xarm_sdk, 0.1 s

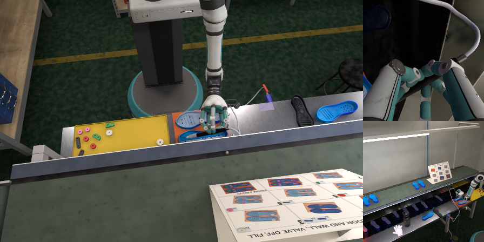R 685 165 157, 97 -18 -17, -2 -75 66, 16, tips 0 -10 139, 11 -9 141, 9 17 143, -8 18 144, -11 -9 141. Base. Camera 1037 -17 1035, -43 6 -90, 15 99 0
arm.set_servo_cartesian([684.6, 164.9, 157.2, 104.6, -47.2, 68.9])
arm.set_gripper_position(87)
arm.move_thumb(0.0, -9.9, 138.7)
arm.move_index(10.9, -9.4, 140.7)
arm.move_middle(9.0, 16.9, 143.1)
arm.move_ring(-7.7, 17.8, 143.5)
arm.move_little(-11.1, -9.4, 141.1)
base.move(0.0, 0.0, 0.0)

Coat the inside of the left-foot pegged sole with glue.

arm.set_servo_cartesian([681.3, 135.4, 137.0, 103.5, -43.5, 70.2])
arm.set_gripper_position(4)
arm.move_thumb(1.0, -1.1, 132.3)
arm.move_index(0.9, 16.6, 127.4)
arm.move_middle(7.9, -15.6, 122.8)
arm.move_ring(-8.4, -15.5, 123.4)
arm.move_little(-2.0, 12.2, 130.3)
base.move(-0.1, 0.1, 0.0)
